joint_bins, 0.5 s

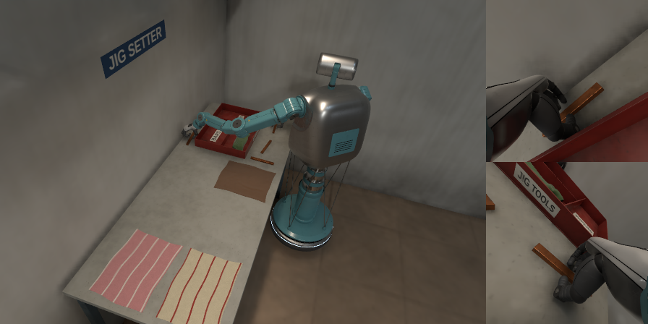R joints 43 6 -65 95 24 -68 18, 421 97 2, 0 0 -100, 61 79 0, 15, tips 17 25 106, 17 68 108, 6 43 74. L joints 34 57 -15 50 35 -51 40, 480 702 2, 0 0 -100, -57 -82 0, 16, tips 17 -26 106, 17 -69 108, 6 -44 74. Torso joints 295. Base. Camera -1171 1111 1292, 67 -33 -66, -39 -92 6

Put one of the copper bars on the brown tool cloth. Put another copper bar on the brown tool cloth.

127 128 128 126 127 131 127 41 128 128 128 128 128 128 128 128 128 128 126 128 125 127 130 128 42 128 128 128 128 128 128 128 128 128 128 128 128 128
